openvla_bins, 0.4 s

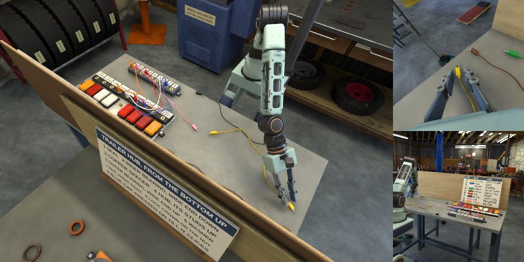R 332 240 826, 29 94 19, -90 34 -28, 28. Base. Camera 836, 3 -59 -81

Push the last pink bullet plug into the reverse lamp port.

94 76 114 125 126 122 51 128 128 128
